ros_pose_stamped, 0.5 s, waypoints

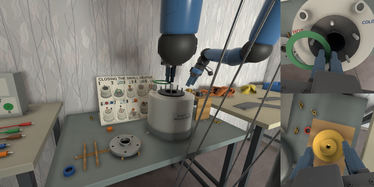R 554 -288 214, 34 15 -93, 40 -92 0, 62. L 389 11 285, 1 1 -100, -31 -95 -1, 13. Base. Camera -169 406 394, 89 -37 -27, -38 -93 2
right_pose: {position: {x: 0.5541, y: -0.2884, z: 0.2141}, orientation: {x: -0.961, y: -0.201, z: -0.187, w: 0.039}}
right_gripper: {position: 0.0620}
left_pose: {position: {x: 0.3890, y: 0.0113, z: 0.2847}, orientation: {x: -0.987, y: 0.159, z: -0.003, w: 0.003}}
left_gripper: {position: 0.0132}
base: {forward: 0.0000, left: 0.0000, turn_left: 0.000}

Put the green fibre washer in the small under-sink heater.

right_pose: {position: {x: 0.5542, y: -0.2883, z: 0.2140}, orientation: {x: -0.961, y: -0.201, z: -0.187, w: 0.039}}
left_pose: {position: {x: 0.3787, y: -0.0437, z: 0.2736}, orientation: {x: -0.987, y: 0.159, z: -0.003, w: -0.001}}
left_gripper: {position: 0.0088}
base: {forward: -0.0002, left: 0.0001, turn_left: 0.000}
